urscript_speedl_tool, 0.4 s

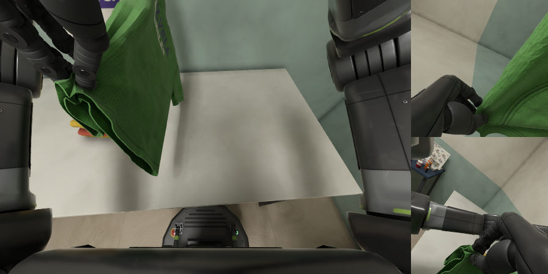R -134 82 123, -38 93 0, -93 -37 4, 1, tips 14 35 125, 21 51 126, 6 51 126, -12 48 122, -28 49 110. L -135 84 542, 33 82 47, -93 37 0, 0, tips 15 -41 125, 20 -56 125, 1 -51 127, -13 -47 122, -28 -49 109. Base. Head 0 50. Camera 458, 0 86 52, 100 0 0

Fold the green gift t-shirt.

speedl(in_tool([0.000, 0.000, 0.000, 0.00, 0.00, 0.00]), a=5) # right
rq_move(255) # right
set_thumb([0.000, 0.000, 0.000]) # right
set_index([0.000, 0.000, 0.000]) # right
set_middle([0.000, 0.000, 0.000]) # right
set_ring([0.000, 0.000, 0.000]) # right
set_little([0.000, 0.000, 0.000]) # right
speedl(in_tool([0.000, 0.000, 0.000, 0.00, 0.00, 0.00]), a=5) # left
rq_move(255) # left
set_thumb([0.000, 0.000, 0.000]) # left
set_index([0.000, 0.000, 0.000]) # left
set_middle([0.000, 0.000, 0.000]) # left
set_ring([0.000, 0.000, 0.000]) # left
set_little([0.000, 0.000, 0.000]) # left
set_base([0.000, 0.000, 0.000])
set_head([0.00, 0.00])
